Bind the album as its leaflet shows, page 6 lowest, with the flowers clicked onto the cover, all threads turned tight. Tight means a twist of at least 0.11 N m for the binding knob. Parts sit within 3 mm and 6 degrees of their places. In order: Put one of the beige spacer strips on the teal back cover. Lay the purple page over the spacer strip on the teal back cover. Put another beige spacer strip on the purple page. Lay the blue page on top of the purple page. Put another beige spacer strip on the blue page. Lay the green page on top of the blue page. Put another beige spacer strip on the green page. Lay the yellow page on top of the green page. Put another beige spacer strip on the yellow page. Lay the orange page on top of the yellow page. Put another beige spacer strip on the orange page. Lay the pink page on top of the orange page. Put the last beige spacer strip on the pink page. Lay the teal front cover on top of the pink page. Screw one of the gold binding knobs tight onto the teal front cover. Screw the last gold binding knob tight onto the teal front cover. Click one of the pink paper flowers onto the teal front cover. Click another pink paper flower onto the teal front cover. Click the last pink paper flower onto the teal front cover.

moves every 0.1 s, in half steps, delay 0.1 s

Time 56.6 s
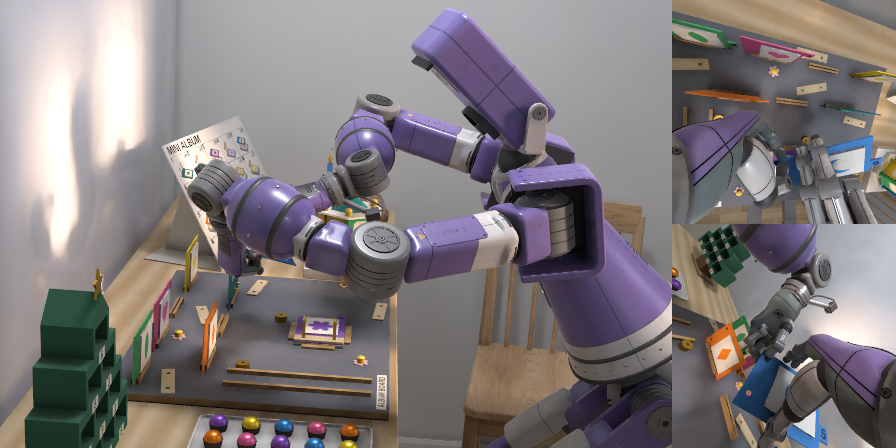C517 R479647697447584512426461445096t515488623i524605624m506606625r490540566e528604779 L479650685566533568538408508000t516461606i520450607m506455563r490457556e524629626

hold
hold
Rt500504501i500499500m500499500
Rt500508501i500490501m500494500
Rt500508501
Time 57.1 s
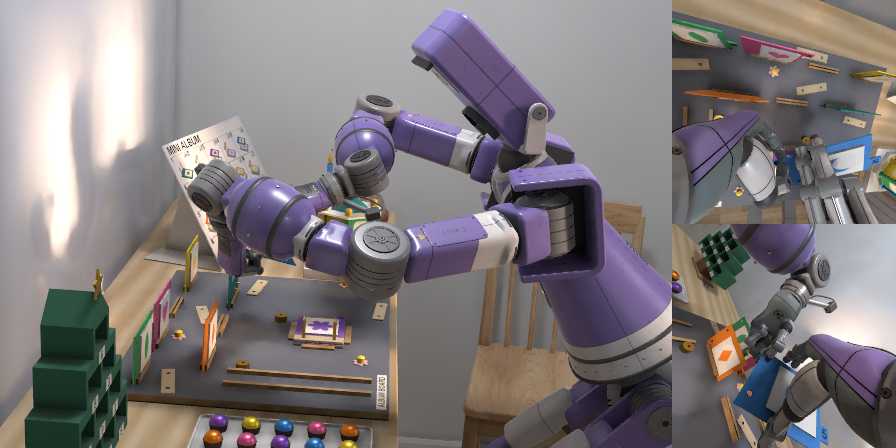C517 R479647696447584511426461445096t515489623i524605624m506606625r490540566e528605780 L479650685566533568538408508000t517461606i520450607m506455563r490457556e524629626

Ri500492501m500494500
Rt500499501i500499501m500494500
Rm500494500
Rt500500501i499496500m501499500
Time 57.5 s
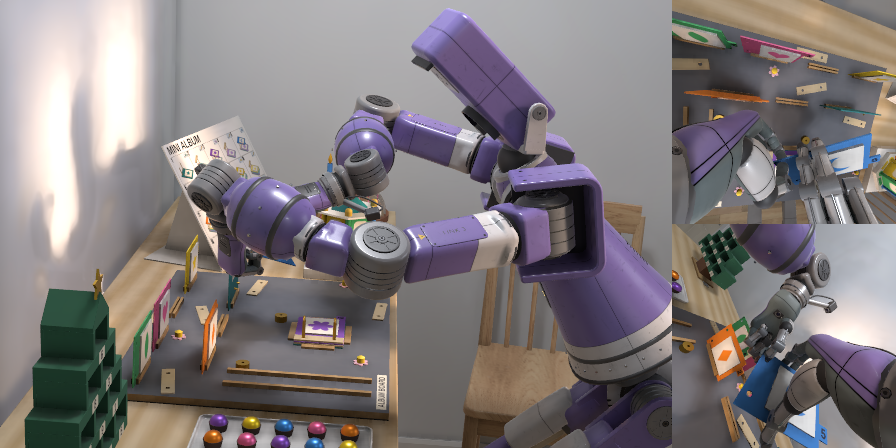C517 R479647697447584511426461445091t515493623i524598625m506599625r490540566e528605780 L479650685566533568538408508000t517461606i520450608m506455563r490457556e524629626

Rt500506502i499494501m501499501r500500499
Rt499511503i500493501m500497501r500500497
Rt499510502m500496500
Rm500496500r500500497
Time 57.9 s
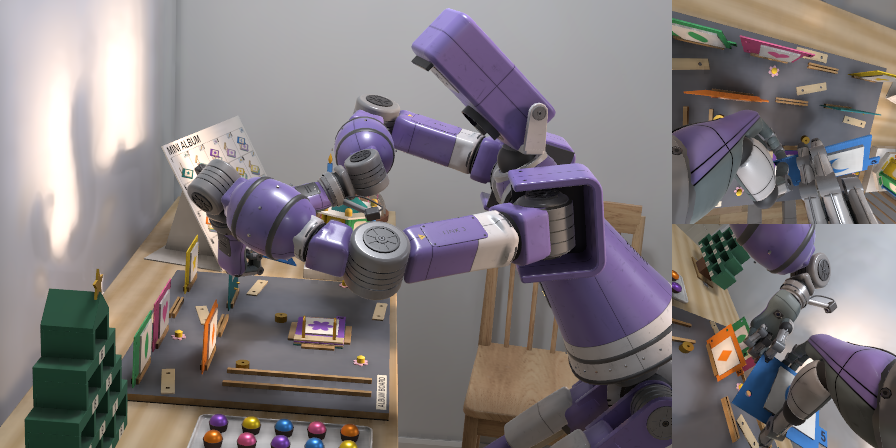C517 R479647696447584511426461445088t515494625i524597625m506598626r490540565e528604780 L479650685566533568538408508000t517461606i520450608m506455563r490457556e524629626

Rr500500497
hold
Rt500508502r500500497 Lt505491496i501507496
Lt502496498i500503498
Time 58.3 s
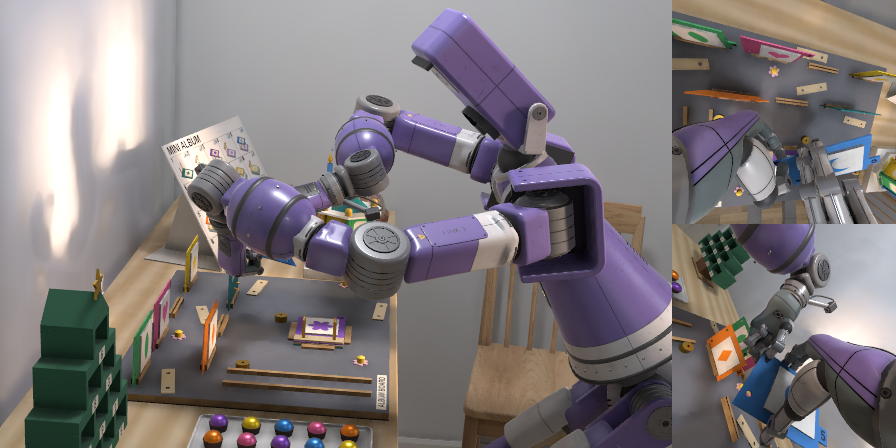C517 R479647697447584511426461445087t514495625i524597625m506597625r490540561e528604780 L479650685566533568538408508000t517461606i520450608m506455563r490457556e524629626

Ri499493501m500496500r500501497 Lt500501500i500501500
Li500499500
Lt500502500i500499500
Rr500501498 Lt500502500i500498500
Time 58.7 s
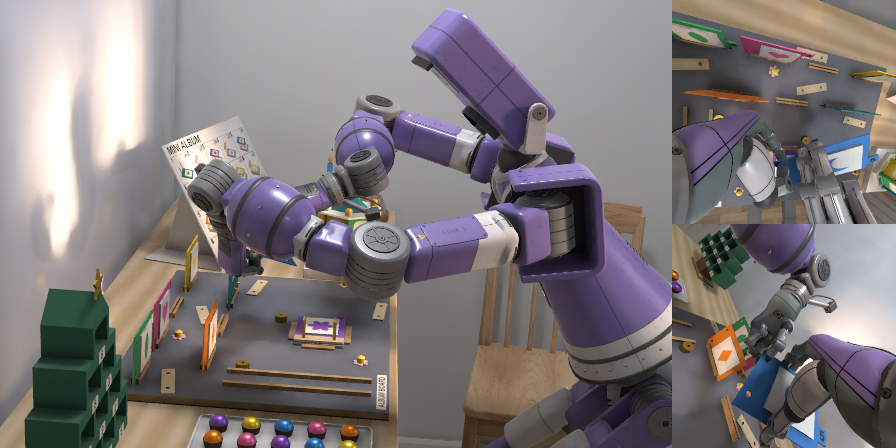C517 R479647696447584511426461445087t514494625i524596625m507597625r490541558e528605780 L479650685566533568538408508000t516463606i519449608m506455563r490457556e524629626

Lt500503500i500497500
Lt501507500i499489499m500501505r500502504
Lt501505500i499491499m500501506r500501505
Lt501502500i499494500m500500506r500501505
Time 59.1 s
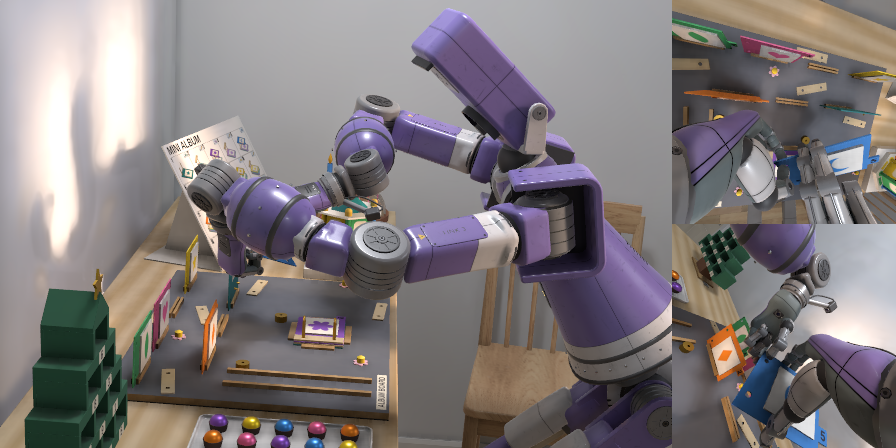C517 R479647697447584511426461445087t514494625i524596625m507597625r490542556e528605780 L479650685566533568538408508002t516467606i519444608m506455564r490458556e524629626

Lt500499500m500500506r500501506
L494498490t500499500m500501505r500501505
L486492474m500501504r500501504
L479486457500506506500
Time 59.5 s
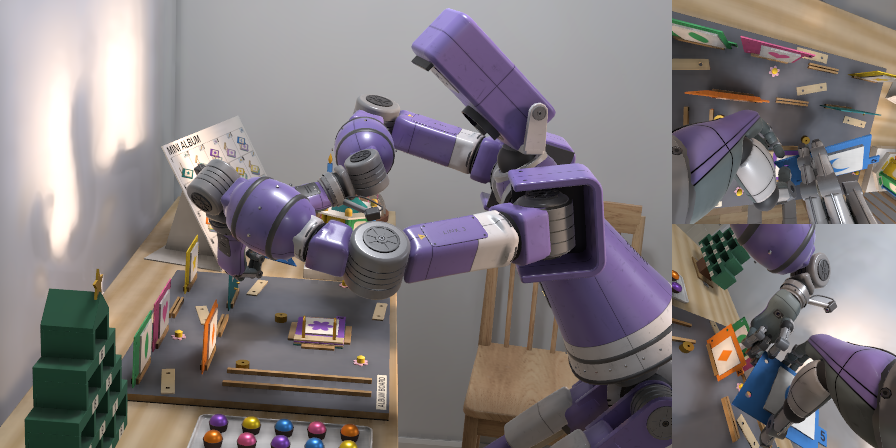C517 R479647697447584511426461445087t514494625i524596625m507597625r490542556e528605780 L478650684566533568538408508006t517469606i518438608m506456572r490460564e524629626

L478484444501518519500
R506504500499504496500 L485488448500530531500
R517510498498512491500 L498494462500540539500
R530518496496522484500 L505496472500548546500e514490471
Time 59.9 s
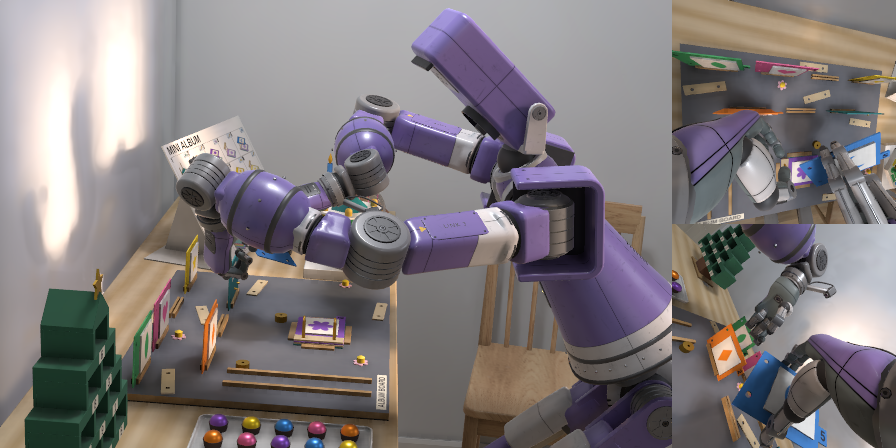C517 R480648697448585512425461446087t514494625i524596625m507597625r490542556e528605780 L474647673569541560550413502006t517469606i518438608m506456574r490460566e524625626

R541524493493532479500e488498459 L509496474499548548500
R553532494492540475500 L511498474499548548500
R560536493491546471500 L513498476499548548500
R560538493492546469500t501507502i500494501r500501500 L513500476500546546500
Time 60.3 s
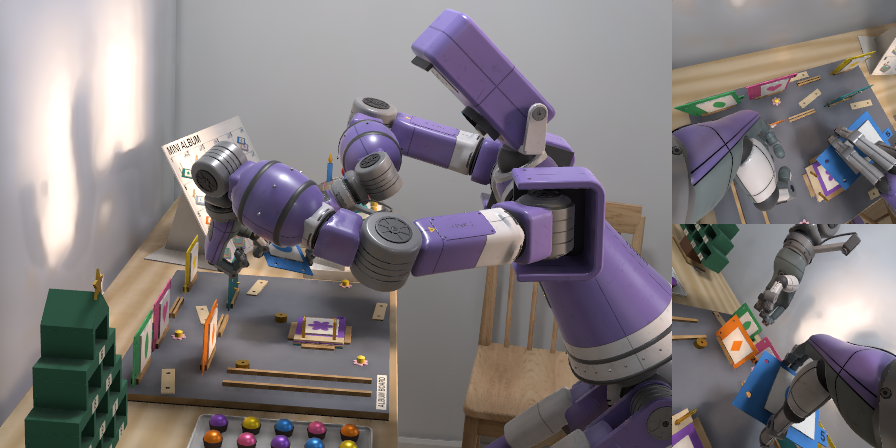C517 R489653696464592517410471466087t514494625i524596625m507597625r490542556e526605772 L476647667567566535574436480006t517469606i518438608m506456574r490460566e528624619

R558538493492544469500e488518451 L513498475499548548500
R547542494494536476500e495498464 L514500473499548548500
R534546497496526482500e495502472 L515500475500548546500
R521546499497516489500 L515500475501546544500
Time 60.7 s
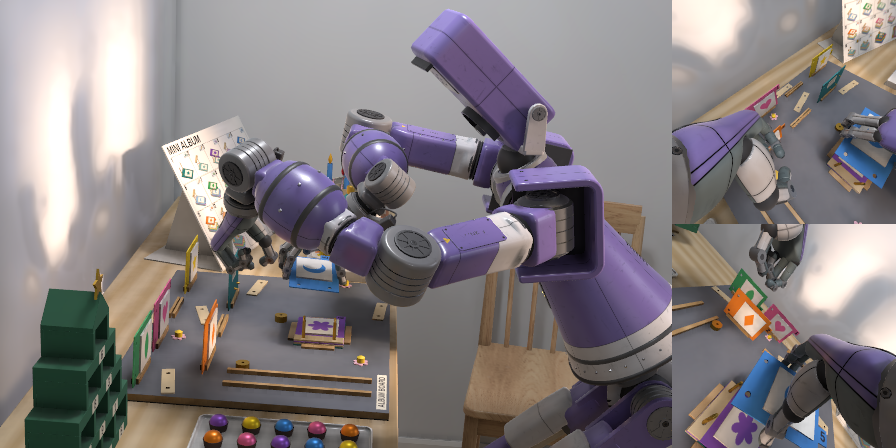C517 R502662695490598518400491498088t515493625i524596626m507596625r490543556e524608762 L478648660548587513580463452006t517469606i518438608m506456574r490460566e534626609

R510544501 L515500475501546544500
R502528501501502498500 L515500477500540539500
R501512498 L512502478501536535500
R500502500500500500500 L510502480500532531500
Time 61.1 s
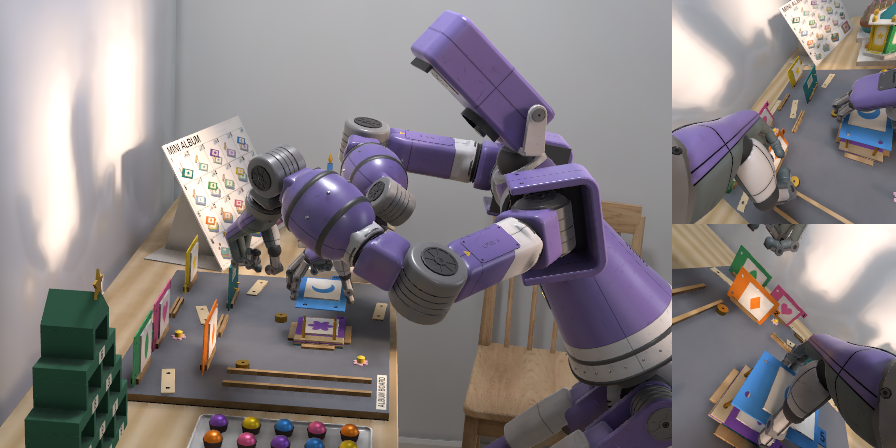C517 R505671695497598518400496505088t515494625i524596626m507596625r490543556e523613759 L480649655520598501568487427006t517469606i518438608m506456574r490460566e543629601

R500500500t499508502m499497501 L509502484499526525500e531502477
L507500489500516516500e523496484
L503500497500506506500
L500502500
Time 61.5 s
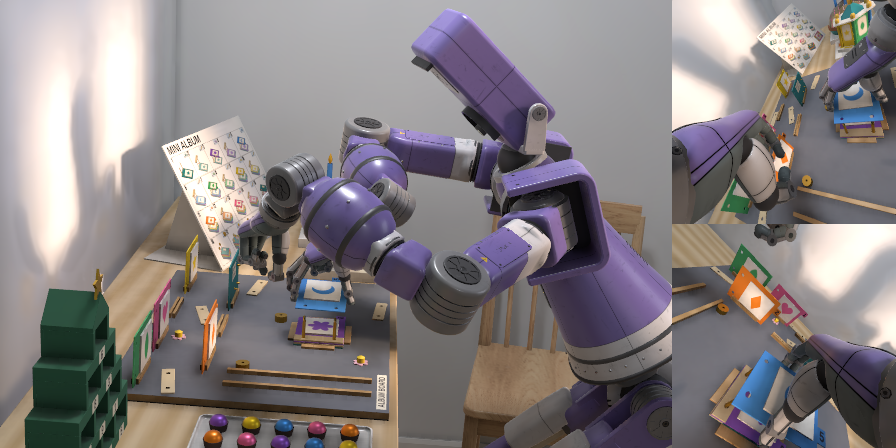C517 R505671695497598518400496505088t514493625i524596626m506596626r490543556e523612759 L481649651500600499554499416006t517469606i518438608m506456574r490460566e550630595

hold
hold
R501506498504500499500
R499518496513500497500
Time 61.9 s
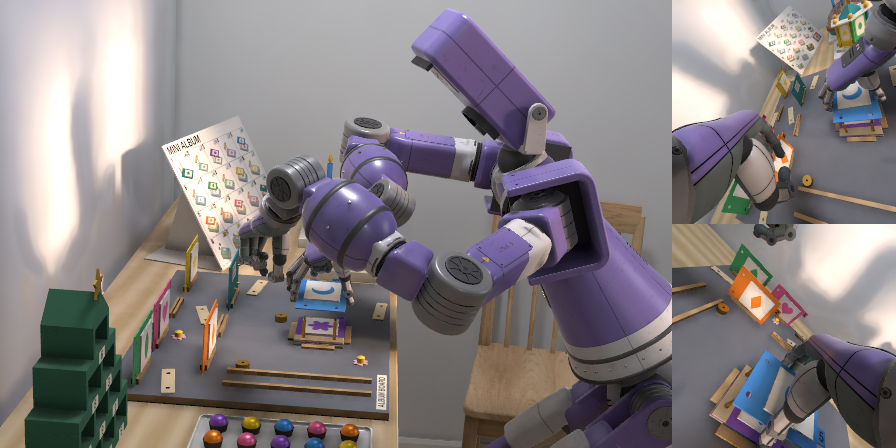C517 R505671695497598518400496505087t514494625i524596626m506597626r490543556e523613759 L481649651500600499553499415006t517469606i518438608m506456574r490460566e550630595

R499522496513500497500
R499516496
R500510500
R500510500
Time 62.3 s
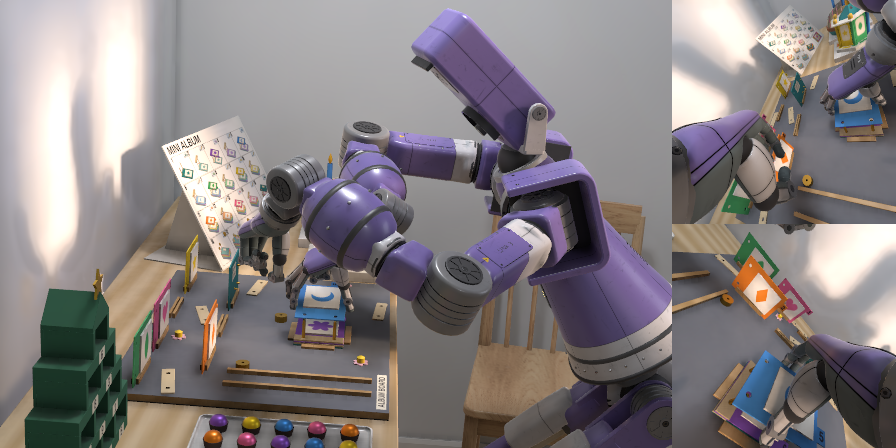C517 R505675694498597525400497505087t514494625i524596626m506597626r490543556e523614755 L481649651500600499553499415006t517469606i518438608m506456574r490460566e550630595

R501508498
R499506498
R500504500
R501504502
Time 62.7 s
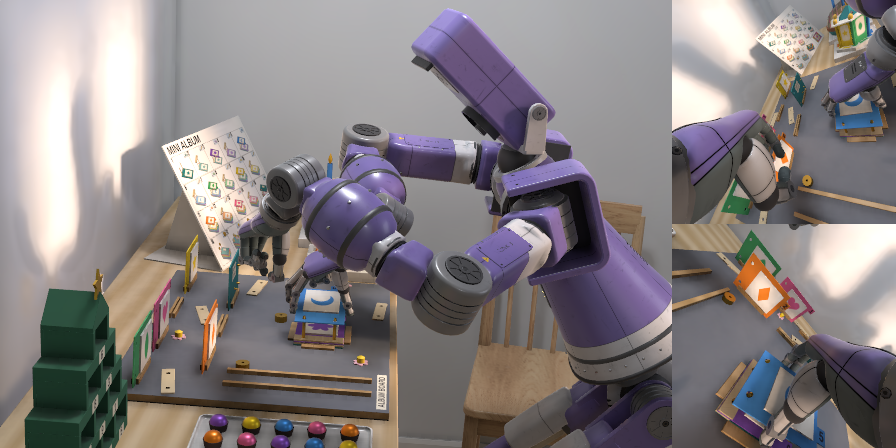C517 R505676694498597524400497505087t514494625i524596626m506597626r490543556e523615755 L481649651500600499553499415006t517469606i518438608m506456574r490460566e550630595

R501504504496500499500
R501506504492500500500
R499508504485500500500
R499510502483500502500
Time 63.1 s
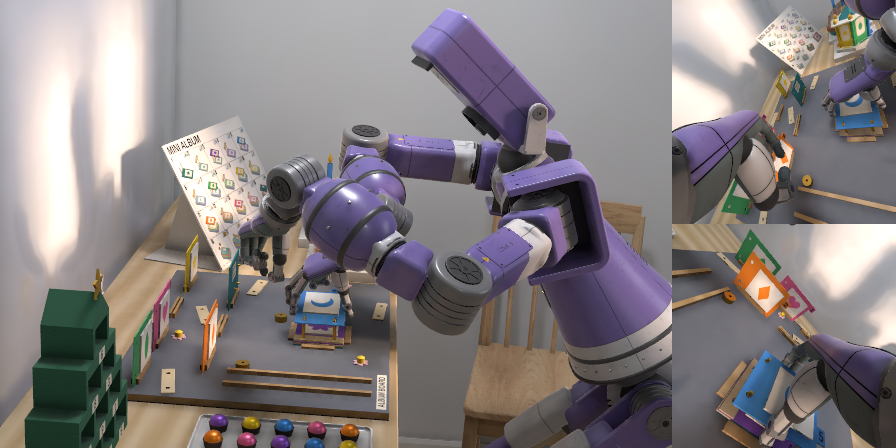C517 R505677694498598522400497505087t514494625i524596626m506597626r490543556e522616757 L481649651500600499553499415006t517469606i518438608m506456574r490460566e550630595

R499506502487500503500
hold
R500500500498500499500
hold
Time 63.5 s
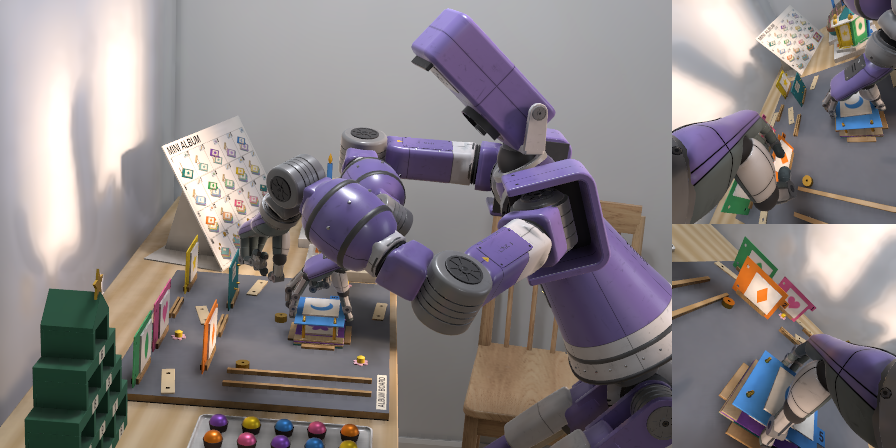C517 R505679694497599513400496505087t514494625i524596626m506597626r490543556e523618761 L481649651500600499553499415006t517469606i518438608m506456574r490460566e550630595

hold
R500508500
R502520501498500499500
R502526501496500501500e499510502
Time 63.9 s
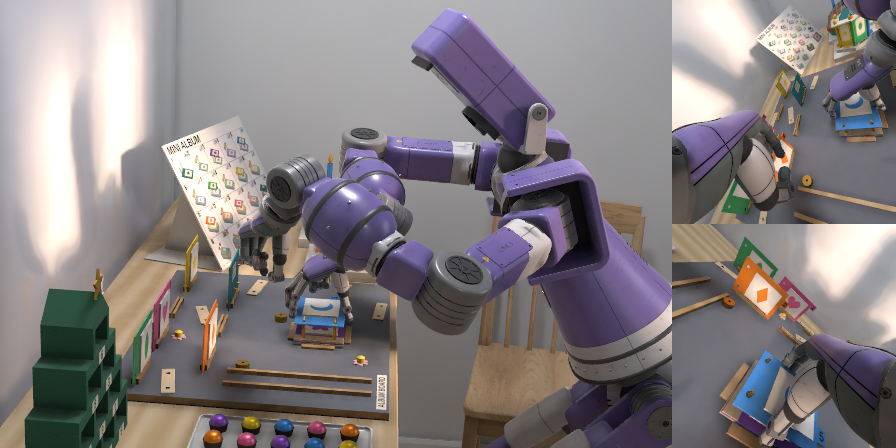C517 R505679694498599512400497505087t514494625i524596626m506597626r490543556e523619761 L481649651500600499553499415006t517469606i518438608m506456574r490460566e550630595

R500526500496500501500
R499518502
hold
R500502500
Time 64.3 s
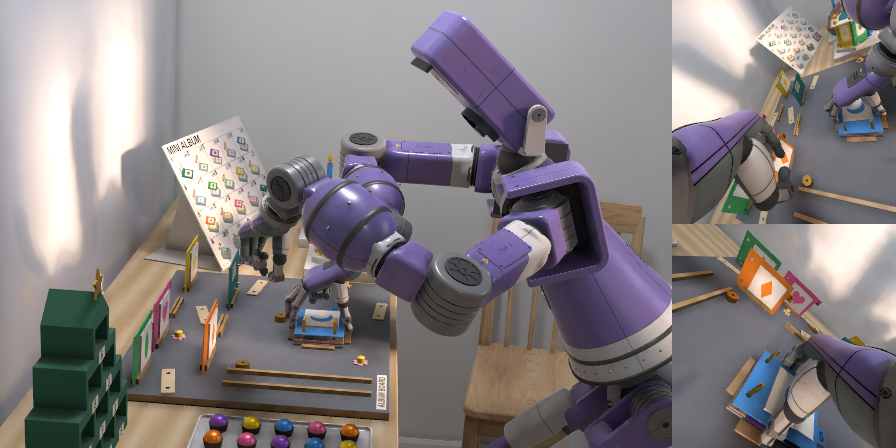C517 R505684694497599510400497506087t514494625i524596626m506597626r490543556e523621762 L481649651500600499553499415006t517469606i518438608m506456574r490460566e550630595

hold
Rt501507502m501497500 Li499499500
Rt501503501i500497500m500498500 Lt500506502i499494500
R500502500t499500500i500501500m499500500 Lt500508501i499492500
Rt499499500m499501500
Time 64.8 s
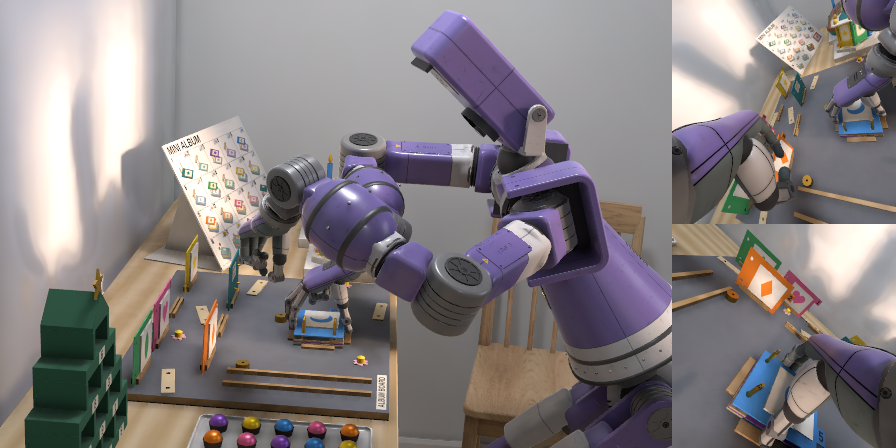C517 R505685694497599510400497505088t515493625i524596626m506596626r490543556e523621762 L481649651500600499553499415008t517470607i518436608m506456574r490460566e550630595

R500502500t499499500i500502500m500502500 Lt500503499
R500494500t500498499i500502500m500503500 L509506511500510500500
R500480500i500504500m500505500 L521512529500526500500
R501460504t501498499i500507499m500507499r500498505 L532520548500542500500
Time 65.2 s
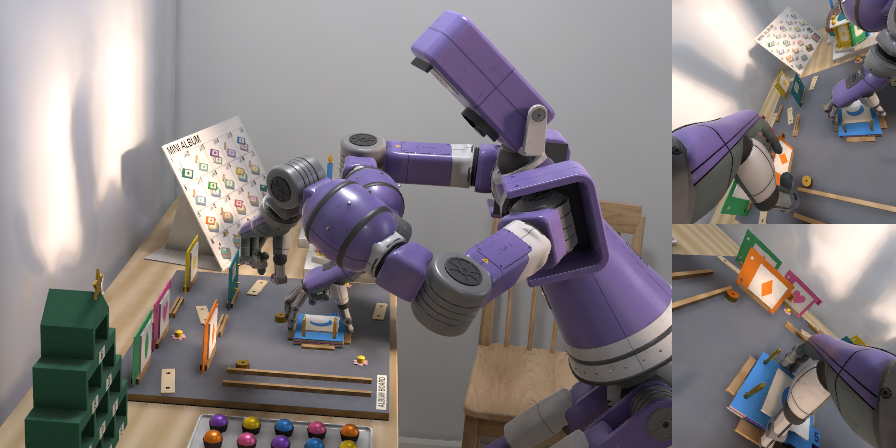C517 R505685694497599510400497505092t514491624i524598625m506599626r490543556e523621762 L482649652500600499551499414018t517476607i517430608m506456574r490460566e550631596

R499444512498498499500t501498500r500497506 L543526562500554500500
R495438540498492499500r500498508e512458555 L549532571501562498500e475516524
R492440575498488499500m501502500e523456599 L554534577501566498500
R492446597497484497500t500499500r500500504e538466626 L553532579500566500500
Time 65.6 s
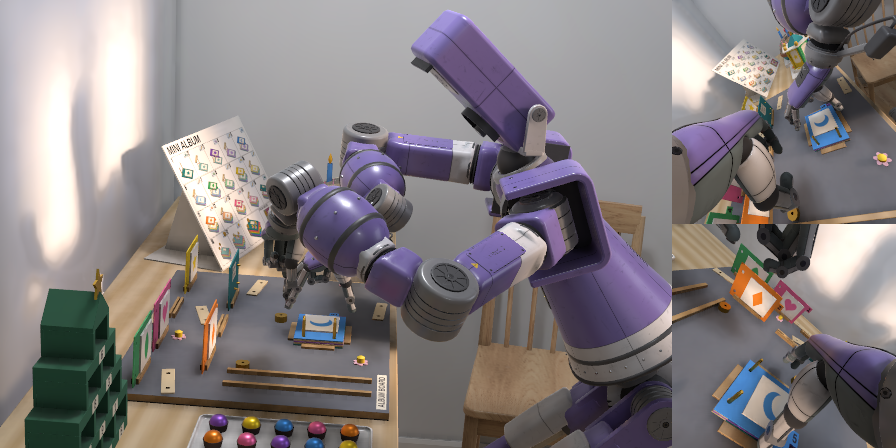C517 R505674698497600509400497503096t515489623i524605624m506605625r490540562e524615768 L491655664500600499515499401018t517476606i517430608m506456574r490460566e545634600

R491448608495482496500e553476635 L555534579501568498500
R490448607497482497500e568482630 L554534577501568498500
R490450605497484497500e579488621 L554534577500568500500
R490450607497484497500e589494613 L556534577500568500500
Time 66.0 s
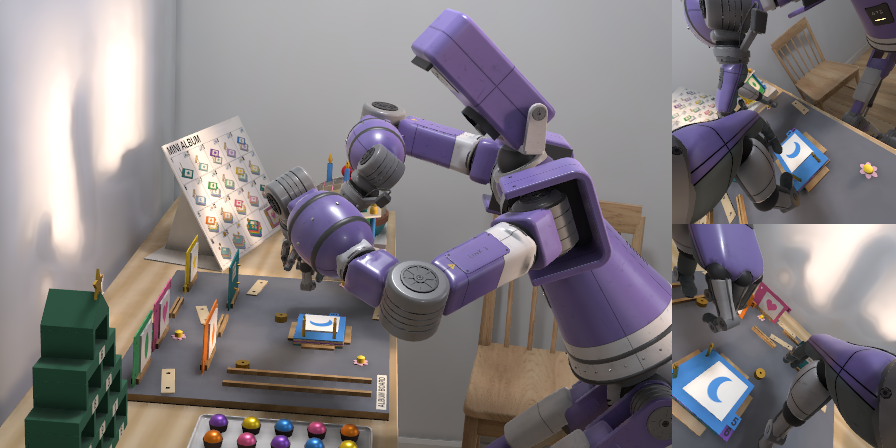C517 R503662720498600506401498490096t515488623i524606624m507607626r490540566e535609796 L503662681500600500465500406018t517476606i517430608m506456574r490460566e537639609

R491452603497484497500e592500597 L556532577501566498500
R490452597496484499500e589502578 L556532577501566498500
R490458589496486499500e581504561 L554534577500566500500
R492464576499488498500 L552534576500566500500e465506590
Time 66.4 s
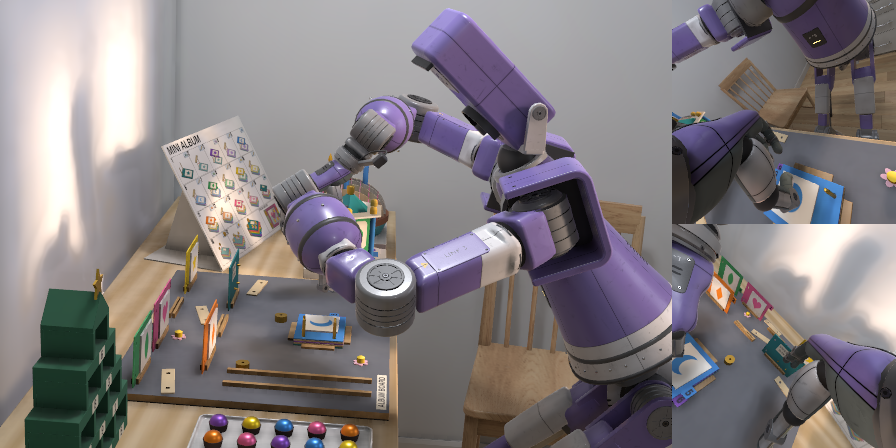C517 R501651742499600502402499478096t515488623i524606624m507607626r490540566e554609817 L515670698500600500423500436018t517476606i517430608m506456574r490460566e528644626

R492466566499488498500 L554532577500568500500e466490594
R496474553498490499500 L551530572500564500500e471478592
R497480543498492499500 L548528567500558500500e480480590
R497488526 L541526557501548498500e485476579
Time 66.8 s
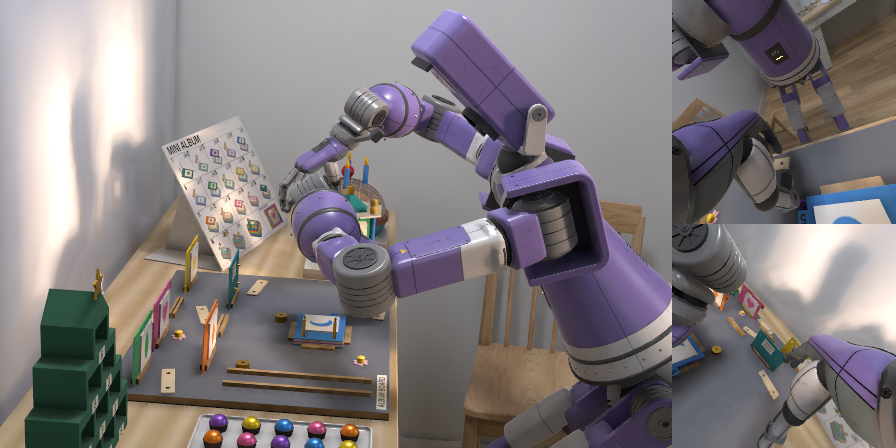C517 R499644757500600500405500470096t515488623i524606624m507607626r490540566e566610825 L526677715500600499402500481018t517476606i517430608m506456574r490460566e521643646

R499496510 L534526549501542498500e488468565
R499500502 L522530533500528500500e495482548
L512536516500514500500e502504523
L505530505
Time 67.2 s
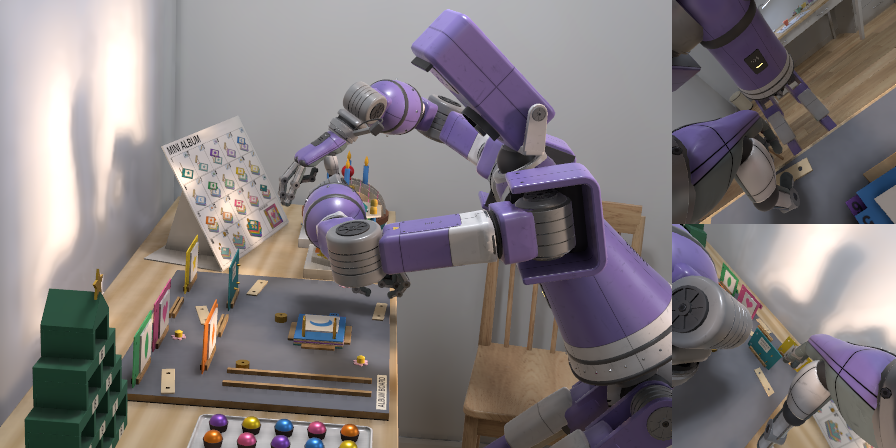C517 R499643760500600500405500468096t515488623i524606624m507607626r490540566e569610826 L534683725500600499401500512018t517476606i517430608m506456574r490460566e518638661

hold
L500502500502500501500
hold
hold
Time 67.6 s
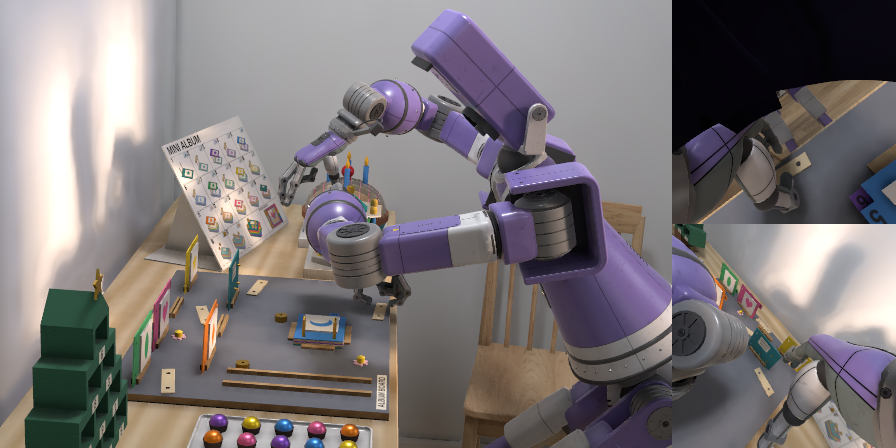C517 R499643760500600500405500468096t515488623i524606624m507607626r490540566e569610826 L534687726501600499401501514018t517476606i517430608m506456574r490460566e519640662

L498504499
L499512498499500502500
L501520498
L501524498
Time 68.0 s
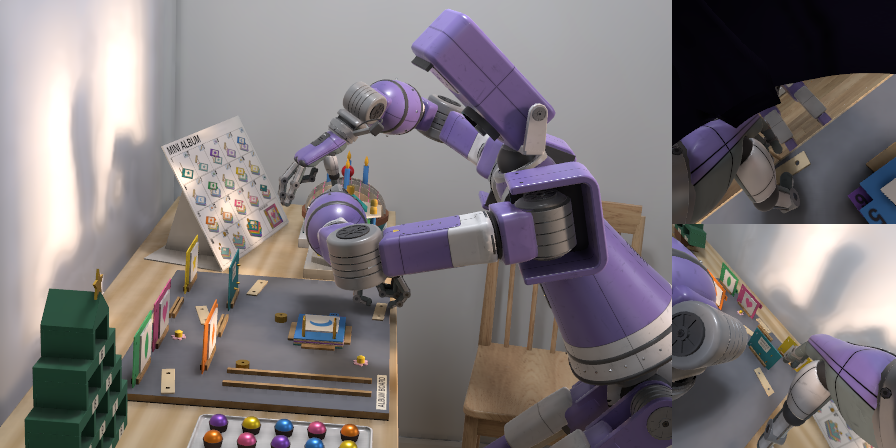C517 R499643760500600500405500468096t515488623i524606624m507607626r490540566e569610826 L534688726500600500401500514018t517476606i517430608m506456574r490460566e519640662

L500520500
L500514500
L500510500
hold
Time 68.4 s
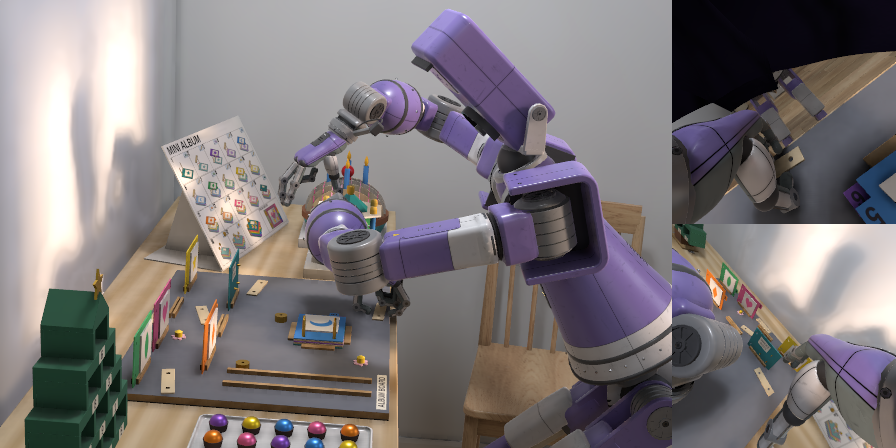C517 R499643760500600500405500468096t515488623i524606624m507607626r490540566e569610826 L534692725500600499401500514018t517476606i517430607m506456574r490460566e519642662

hold
hold
Lt500496500i500504501
Lt500495500
Li500504501
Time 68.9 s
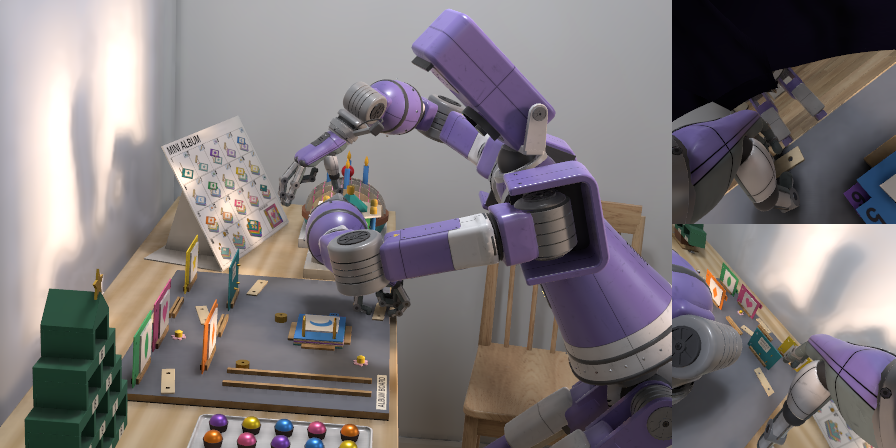C517 R499643760500600500405500468096t515488623i524606624m507607626r490540566e569610826 L535692725500600499401500514015t517475606i517432607m506456574r490460566e519643662

Li500504501
Li500504501
Lt500498500i500504501
Lt500497500i500504501
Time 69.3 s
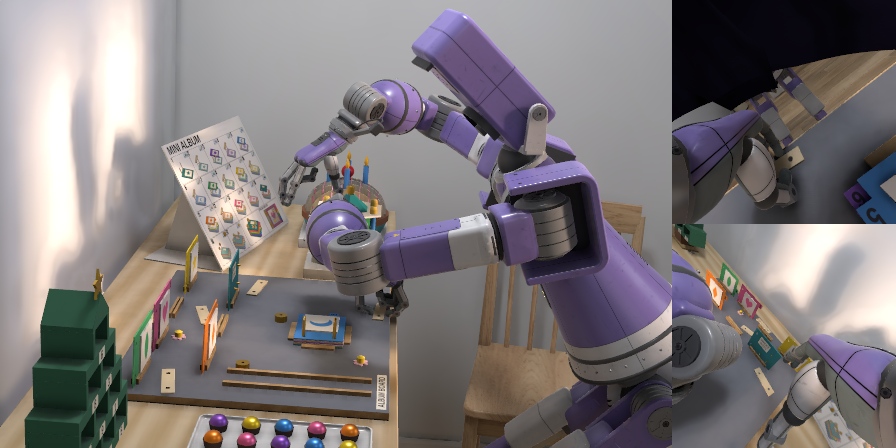C517 R499643760500600500405500468096t515488623i524606624m507607626r490540566e569610826 L535692725500600499401500514010t517471606i518436607m506456574r490460566e519643662

Lt500497500i500504501
Lt500499499i500502499
Lt501498498i501503498m500500498r500499498
L498500499t501496498i501504498m500500497r500500497
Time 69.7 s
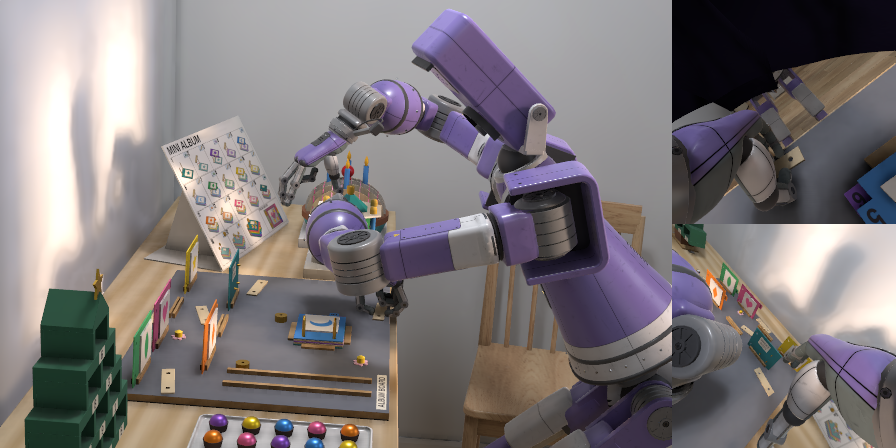C517 R499643760500600500405500468096t515488623i524606624m507607626r490540566e569610826 L535692725500600499401500515008t517470606i518437607m506456574r490460566e519643662

L498482499i501505499m500500497r500500497
R500502492 L495466495500492500500t500496499m500500497r500500497
R502510471500498500500 L487462480500476500500t500495498i501506498m500500497
R503520451500496500500 L478466465500460500500e497482435
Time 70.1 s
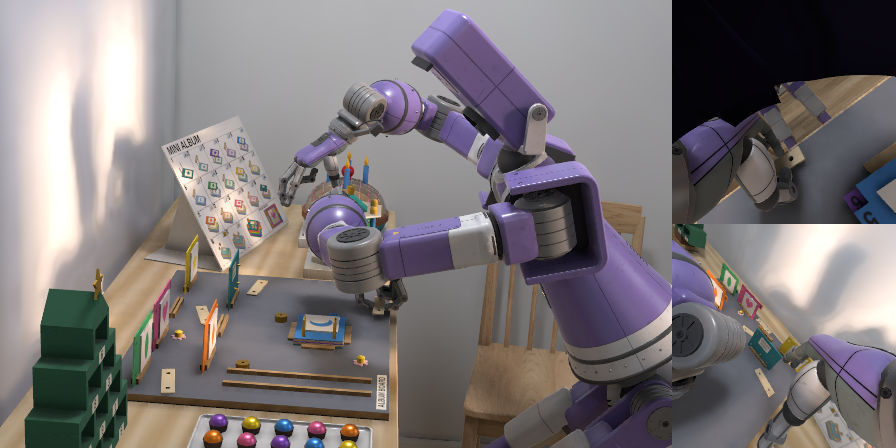C517 R499643759500600500405500468096t515488623i524606624m507607626r490540566e568610825 L534688725500600499400500510008t518470606i518437608m507456570r490460562e519641661

R502526438500496500500 L469472452501448498500t500493497i501508497m500500497r500499498e503482414
R505526437500496500500 L467476447499440498500
R503522443500496500500 L465478447499436498500t500492496i501509496m500500497r500499497
R503520451500496500500 L465480447499436498500t501491496
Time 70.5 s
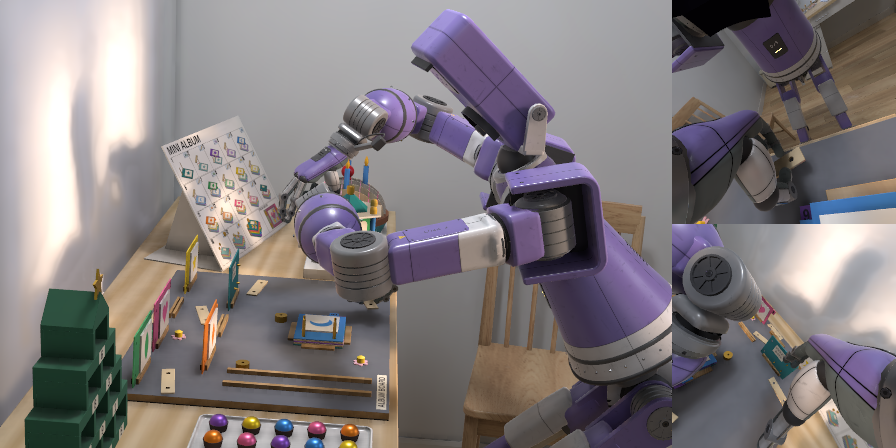C517 R500648746500600500406500465096t515488623i524606624m507607626r490540566e560610821 L527682714501600499405500470008t517470607i518437608m507456567r490459560e520638644

R502516461 L465480447499438498500t501490496i502510495m500499498r500499498
R501512473500498500500 L465478447498438499500
R502506486 L465478445498438499500t501490495m500499498r500499498e540482415
L465478445498438499500e542476422
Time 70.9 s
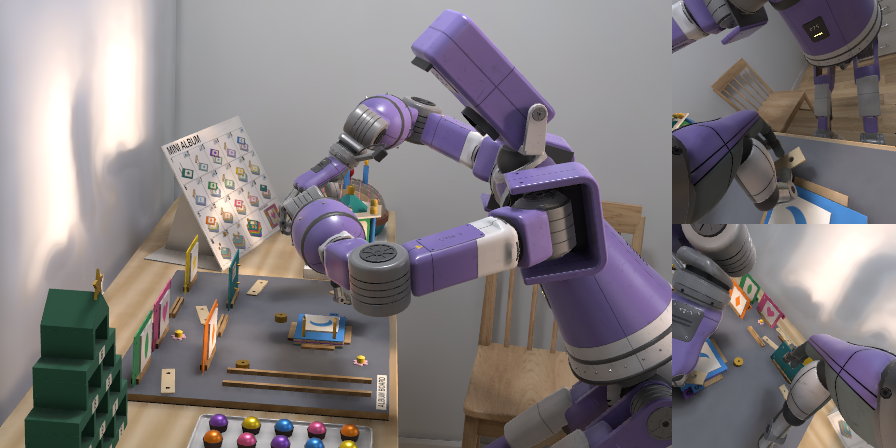C517 R500652739500600500407500463096t515488623i524606624m507607626r490540566e554610817 L520677703502600499429501430008t518470607i518438608m507455564r490457557e526636624

L465480447499438498500e544478429
L468482452499442498500
L471482455498446499500
L474484458500454500500
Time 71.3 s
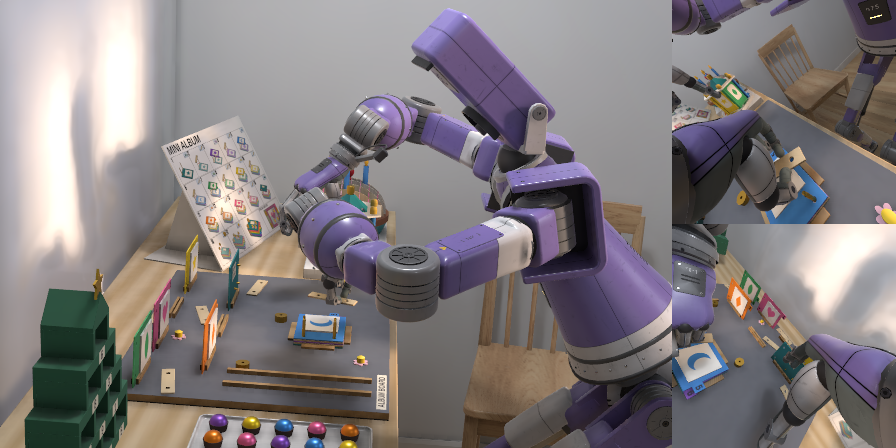C517 R500652739500600500407500463096t515488623i524606624m507607626r490540566e554610817 L512673692504600499467500406008t518470607i518438608m507455563r490457556e535632609

L478492465500462500500
L484506475498470499500
L491522487498484499500
L497528495500494500500
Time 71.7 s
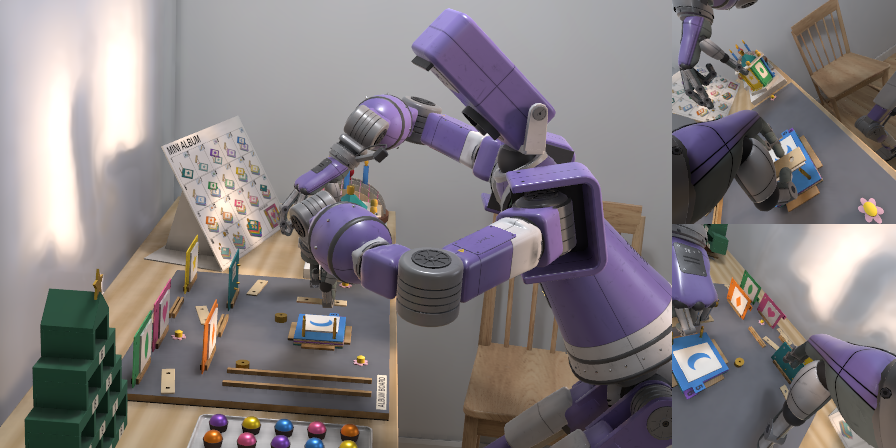C517 R500651739500600500407500463096t515488623i524606624m507607626r490540566e554610817 L508672685505600499493500400008t518470607i518438608m507455563r490457556e542630601

L498516499
L500504500
hold
hold
L500508500498504499500
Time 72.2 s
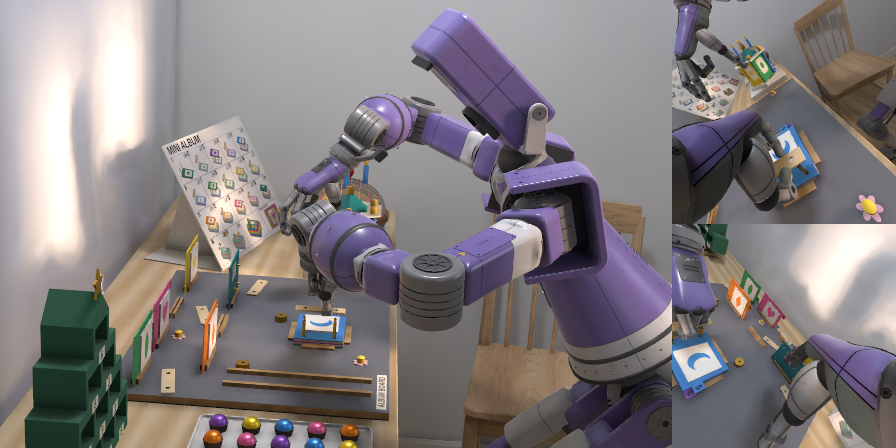C517 R500651739500600500407500463096t515488623i524606624m507607626r490540566e554610817 L508675685505600500494500400008t518470607i518438608m507455563r490457556e543632601

L500514500499506498500
L500516500
L500514500500502500500
L500512500500502500500
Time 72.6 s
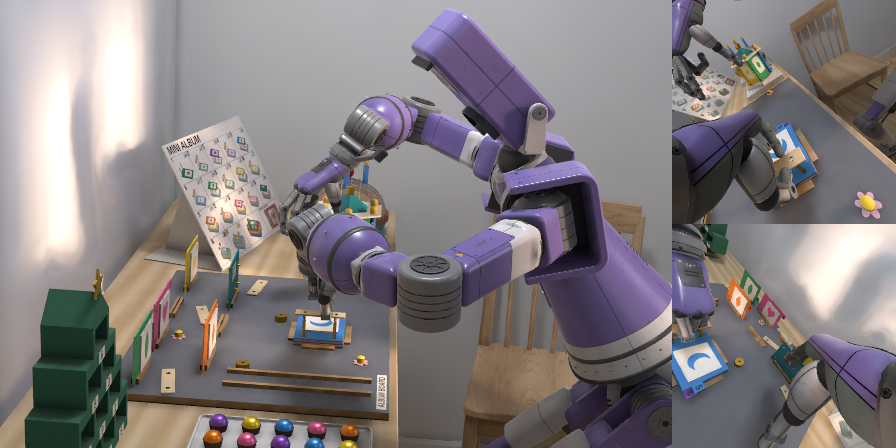C517 R500651739500600500407500463096t515488623i524606624m507607626r490540566e554610817 L508678685506600499491499400008t518470607i518438608m507455563r490457556e543633602

L500512500
L500514500
L500514500
Le498496501
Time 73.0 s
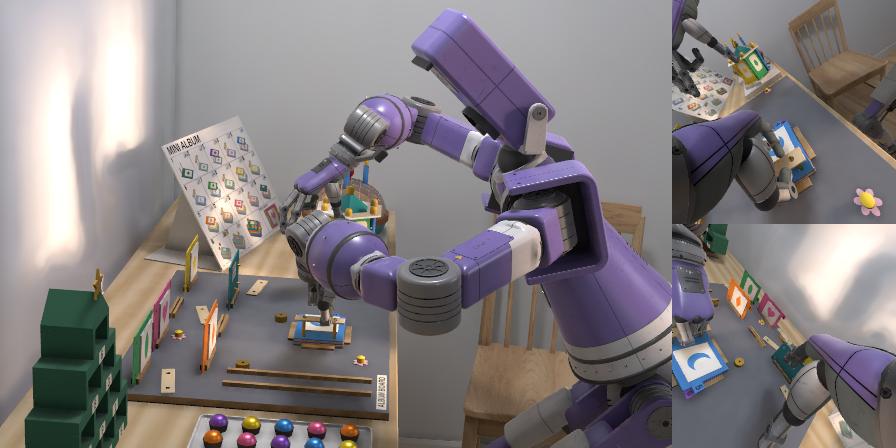C517 R500651739500600500407500463096t515488623i524606624m507607626r490540566e554610817 L508680685506600499491499400008t518470607i518437608m507455563r490457556e543634602

L500502500
hold
hold
L500512500
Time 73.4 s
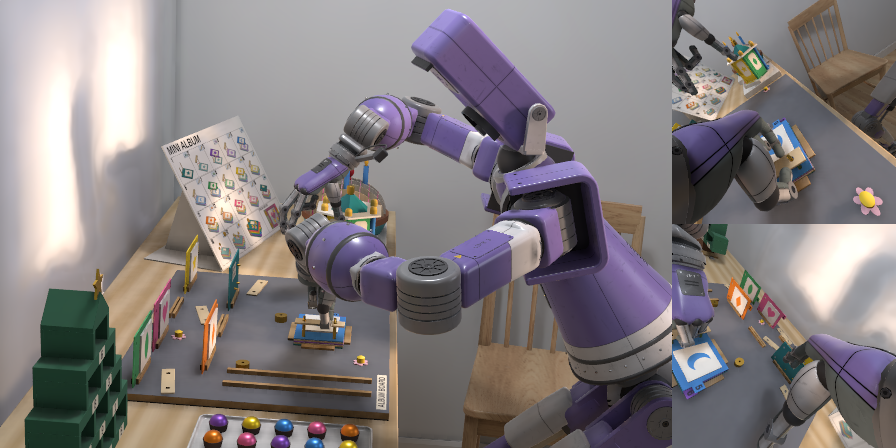C517 R500651739500600500407500463096t515488623i524606624m507607626r490540566e554610817 L508681685506600499491499400008t518470607i518438608m507455563r490457556e543634602

L499522502
L499526502501498498500
L498524499
L498514499
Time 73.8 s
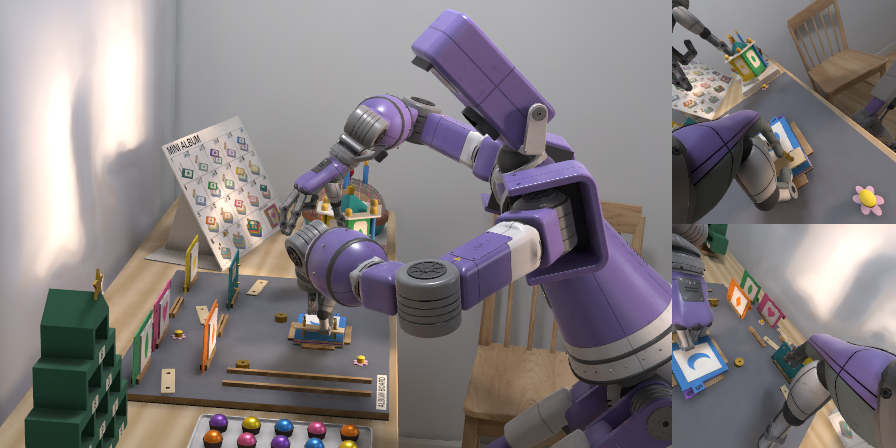C517 R500651739500600500407500463096t515488623i524606624m507607626r490540566e554610817 L508685685506600499491500400008t518470607i518438608m507455563r490457556e543635602

hold
hold
L500502500t500492496i501508496
Lt500497499i500503499
L500502500t500501500i500499500
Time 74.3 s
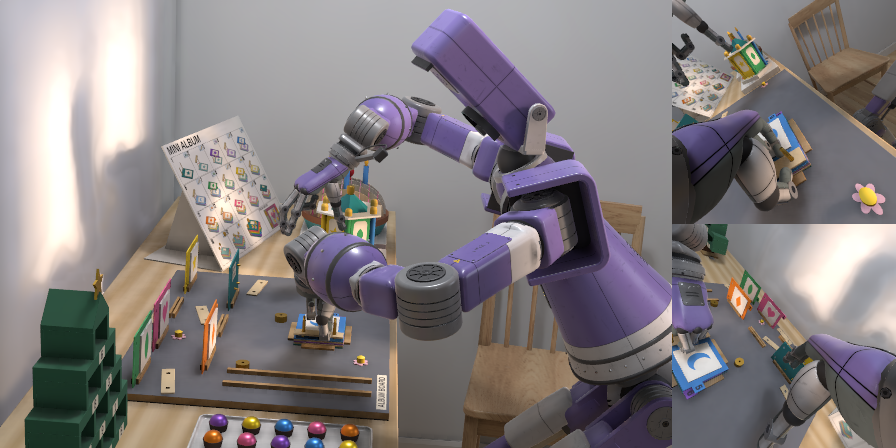C517 R500651739500600500407500463096t515488623i524606624m507607626r490540566e554610817 L508687685507600499491500400008t518470607i518438608m507455563r490457556e543636602

Lt500502500
L500488500t500503500i500497500
L500472500t499505500i499494500m500501503r500501503
L498448499t499503500m500501507r500502506
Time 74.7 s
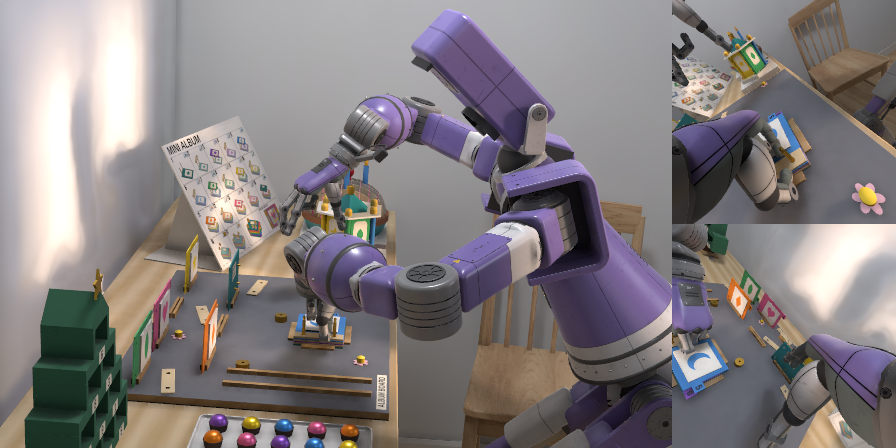C517 R500652739500600500407500463096t515488623i524606624m507607626r490540566e554610817 L508686685507600499491500400011t518472607i518436608m507455563r490457556e543636602

L493434494500496500500m500502507r500503507
L463434475501476496500m500500506r500501506
L432446454504458493500m500500504r500500504e512474485
L412466441506446493500m500500503e512478487
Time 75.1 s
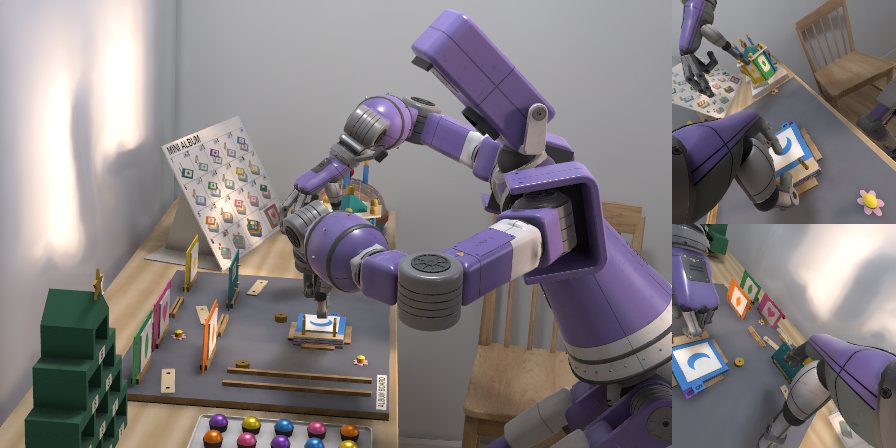C517 R500651739500600500407500463096t515488623i524606624m507607626r490540566e554610817 L504674683507600500499500400016t517475607i517431608m507457571r490460563e543631601

L400480433506438493500e511488489
L398488433506436491500t500500499r500500501e506490493
L399488431506436491500
L397488430504434493500
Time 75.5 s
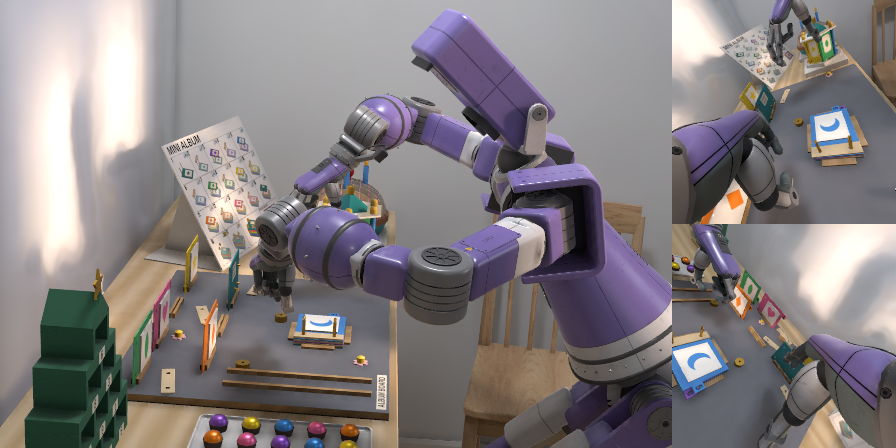C517 R500652739500600500407500463096t515488623i524606624m507607626r490540566e554610817 L485668670512599509541503409016t517475607i517431608m507457574r490459565e545628599

L397488430504434493500
L399488431506434493500
L400488433506436493500
L400488433504436493500
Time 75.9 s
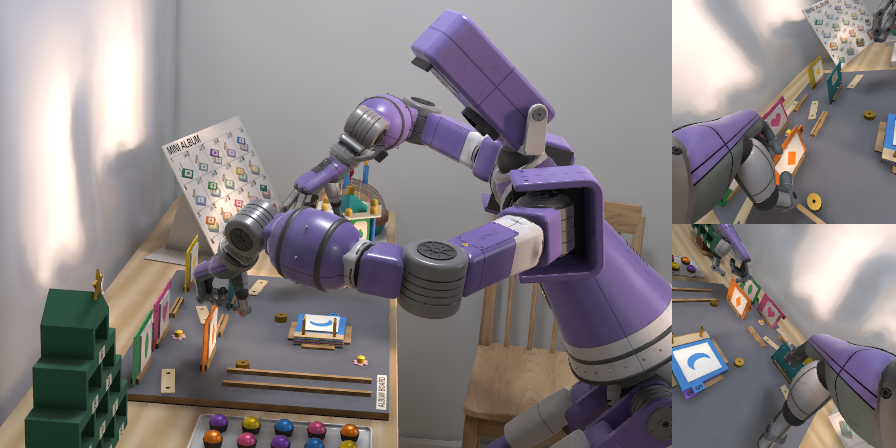C517 R500651739500600500407500463096t515488623i524606624m507607626r490540566e554610817 L463665655512597519579502439016t517475606i517431608m507457574r490459566e543627601

L401488436504438493500e463480538
L410490442504442495500
L417490446503448497500
L430496454501456496500
